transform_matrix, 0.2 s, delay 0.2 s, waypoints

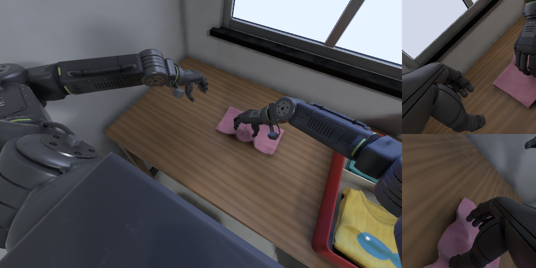R 522 96 47, 2 0 -100, 0 100 0, 59, tips 12 3 105, 18 75 105, 3 75 105, -11 76 102, -23 75 92. L 484 284 174, 15 -14 -98, -95 25 -18, 39, tips 12 -13 105, 18 -65 105, 3 -65 106, -11 -65 102, -23 -67 92. Base. Head 32 57. Camera 113 39 613, 46 29 -84, 53 -85 0
right matrix: -1.000 -0.003 0.020 0.522 -0.003 1.000 -0.003 0.096 -0.020 -0.003 -1.000 0.047; gripper: 0.059; thumb: 0.012 0.003 0.105; index: 0.018 0.075 0.105; middle: 0.003 0.075 0.105; ring: -0.011 0.076 0.102; little: -0.023 0.075 0.092
left matrix: -0.270 -0.951 0.149 0.484 -0.958 0.251 -0.135 0.284 0.091 -0.179 -0.980 0.174; gripper: 0.039; thumb: 0.012 -0.013 0.105; index: 0.018 -0.065 0.105; middle: 0.003 -0.065 0.106; ring: -0.011 -0.065 0.102; little: -0.023 -0.067 0.092
base: 0.000 0.000 0.000
head: 0.560 0.996

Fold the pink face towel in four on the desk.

right matrix: -1.000 0.007 0.017 0.521 0.007 1.000 0.002 0.094 -0.017 0.002 -1.000 0.032; little: -0.023 0.078 0.091
left matrix: -0.270 -0.951 0.149 0.485 -0.958 0.251 -0.135 0.284 0.091 -0.179 -0.980 0.173; thumb: 0.013 -0.014 0.105; middle: 0.003 -0.064 0.106
head: 0.554 0.995
